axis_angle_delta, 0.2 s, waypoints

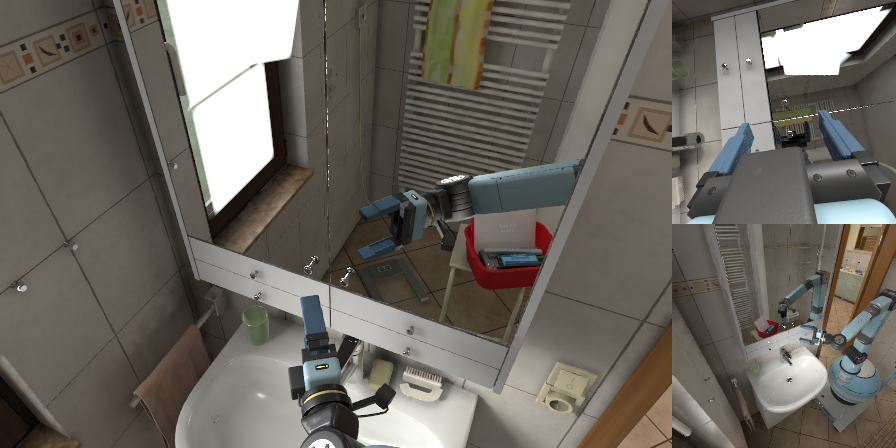R 661 -155 1332, 58 -82 0, 0 0 100, 94. Camera 428 249 1953, 32 -68 -66, -91 -42 -1

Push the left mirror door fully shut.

position: -0.3 0.5 0.0; rotation: -0.12 0.18 -0.98 0.2
